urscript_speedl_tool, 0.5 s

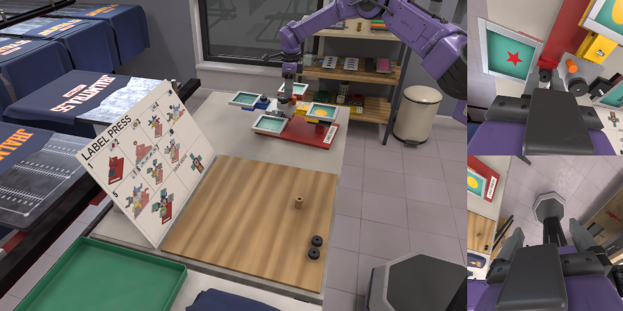R 616 303 1061, 0 100 0, 94 0 35, 94. L 186 575 1186, 0 100 0, -22 0 -98, 25. Base. Camera 693, -2 59 81, 100 4 0

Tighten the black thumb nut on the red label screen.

speedl(in_tool([0.000, 0.000, 0.000, 0.00, 0.00, 0.00]), a=5) # right
rq_move(0) # right
speedl(in_tool([0.000, 0.000, 0.000, 0.01, 0.01, -2.06]), a=5) # left
rq_move(147) # left
set_base([0.000, 0.000, 0.000])
